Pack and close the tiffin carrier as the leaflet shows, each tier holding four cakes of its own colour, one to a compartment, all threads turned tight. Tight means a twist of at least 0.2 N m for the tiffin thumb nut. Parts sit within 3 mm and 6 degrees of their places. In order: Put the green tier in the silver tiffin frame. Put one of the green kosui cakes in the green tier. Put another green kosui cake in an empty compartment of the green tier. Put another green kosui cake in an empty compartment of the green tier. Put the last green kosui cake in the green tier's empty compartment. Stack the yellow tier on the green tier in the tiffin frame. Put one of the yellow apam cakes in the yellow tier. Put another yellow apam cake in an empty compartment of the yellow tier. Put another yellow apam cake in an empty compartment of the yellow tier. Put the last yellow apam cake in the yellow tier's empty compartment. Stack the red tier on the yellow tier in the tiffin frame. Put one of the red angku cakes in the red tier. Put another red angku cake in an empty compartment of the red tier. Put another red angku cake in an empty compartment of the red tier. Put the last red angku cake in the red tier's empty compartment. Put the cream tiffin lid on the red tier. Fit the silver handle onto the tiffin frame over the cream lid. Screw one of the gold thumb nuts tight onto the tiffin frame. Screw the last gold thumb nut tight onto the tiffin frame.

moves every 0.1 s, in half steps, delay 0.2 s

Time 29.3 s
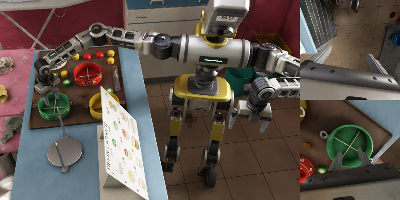C546 R388782512500600500438500421048e448707548 L600735437500600500599500489110e669690455

R502514499
R502530499
R502548499
R500556500
R500548500
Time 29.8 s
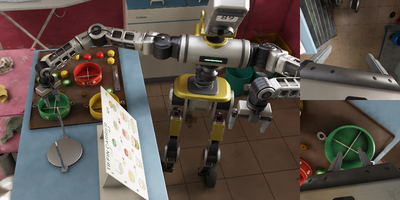C546 R389787512500600500438500421048e447707547 L600735437500600500599500489110e669690455

R500532500
R500516500
hold
hold
R500500500500500500460
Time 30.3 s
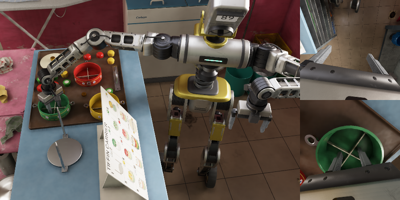C546 R389796512500600500438500421048e446709542 L600735437500600500599500489110e669690455

R500500500500500500460
R500500500500500500464
hold
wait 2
R500482500
R500462500
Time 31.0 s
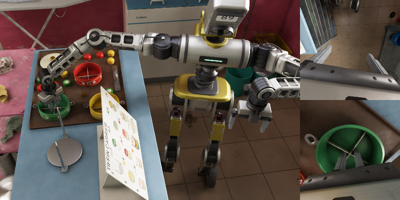C546 R389796512500600500438500421024e446709542 L600735437500600500599500489110e669690455

R500432500
R502408499
R504394494e506492534
R505392485e509496522
R511400472500504500500e502494506
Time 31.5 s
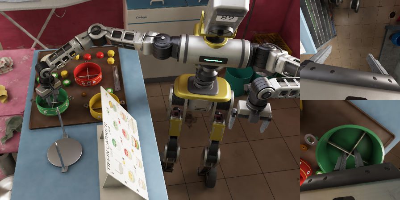C546 R389783512500600500438500421024e448707548 L600735437500600500599500489110e669690455

R515412462502512499500e496498491
R518428457502524499500
R515440456500532500500
R515448460500538500500
R516450458500538500500
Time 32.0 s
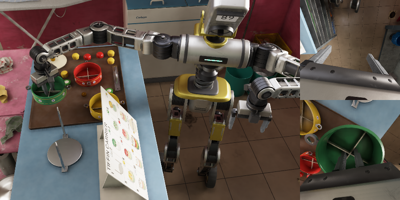C546 R392758504500600500431500427024e448706549 L600735437500600500599500489110e669690455

R516454458500538500500
R516458458499538498500
R516464458500540500500
R517468455500540500500
R519470454500538500500
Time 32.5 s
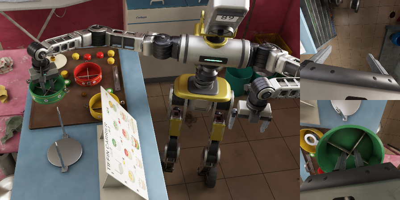C546 R396745493500600500410500455024e446706542 L600735437500600500599500489110e669690455

R520474452500538500500
R521480447500538500500
R521484443500538500500
R522490440500538500500
R522496440498538501500
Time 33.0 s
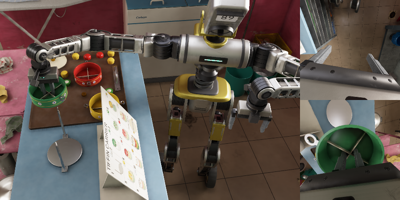C546 R401738481500600500400500490024e445706532 L600735437500600500599500489110e669690455

R524504439498538501500
R524508439500540500500
R523510438500540500500
R523512438500538500500
R524512439500536500500
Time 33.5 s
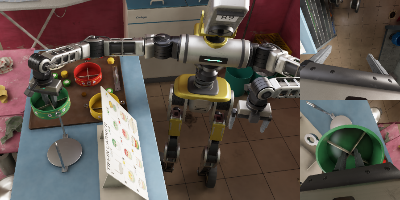C546 R407738465500600500403500526024e446706521 L600735437500600500599500489110e669690455

R522510447500534500500
R517506459498526501500
R509504473498518501500
R506500487500508500500
hold
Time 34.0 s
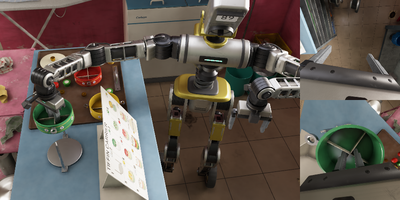C546 R412741450500600500416500555024e448707509 L600735437500600500599500489110e669690455

R500498500
hold
hold
R500514500
R500530500
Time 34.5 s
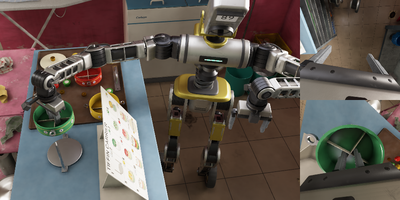C546 R413741448500600500418500558024e448707507 L600735437500600500599500489110e669690455

R500544500501502502500
R500550500
R501548502
R499544503
R500542500
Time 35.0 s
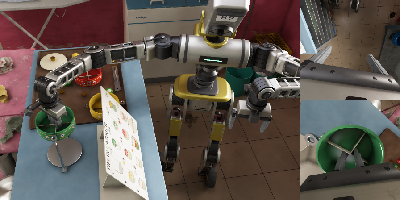C546 R413750448499600500419499558024e448710509 L600735437500600500599500489110e669690455

R500544500
R500550500
R500558500
R500572500e500512500
R500582500
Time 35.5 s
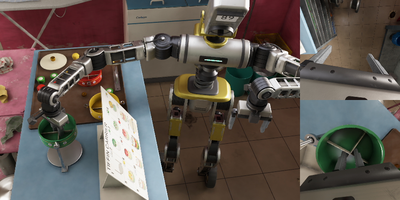C546 R413762448499600500419499558024e448713511 L600735437500600500599500489110e669690455

R500584500
R501584502
R500572500
R500558500
R500542500
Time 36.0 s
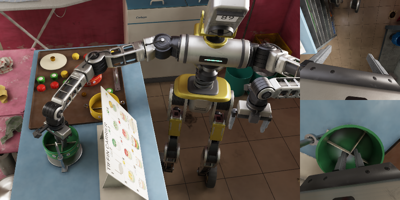C546 R413784448499600500419499558024e448718510 L600735437500600500599500489110e669690455

R500528500
R500514500
R500504500500500500514
hold
hold
